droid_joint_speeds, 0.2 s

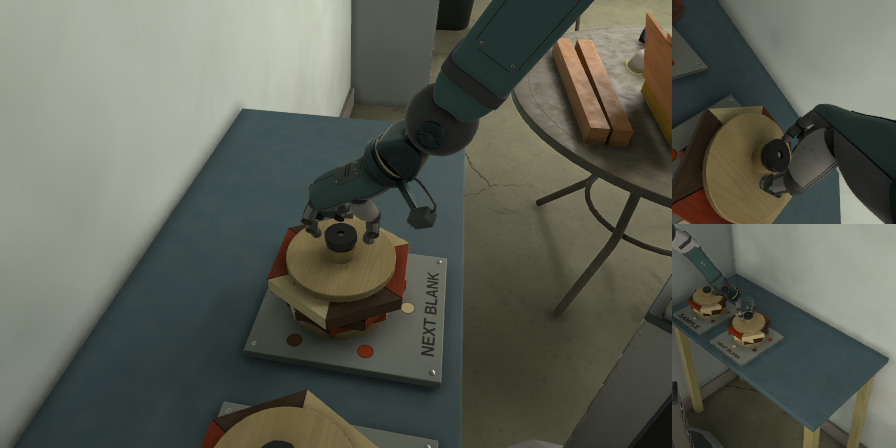R joints 73 30 123 -11 -20, 217 -489 154, -18 -11 -98, 55 -84 -1, 38, tips 15 10 124, 15 83 126, 6 43 73. Torso joints 759. Base. Camera 590 -130 631, -53 -53 -66, -70 72 -1

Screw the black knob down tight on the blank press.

[-0.07, -0.01, 0.11, -0.26, -0.83, 0.60, 0.000, 0.000, 0.000, 0.000, 0.000, 0.000, 0.000, 0.000, 0.000, 0.000, 0.000, 0.000, 0.00]
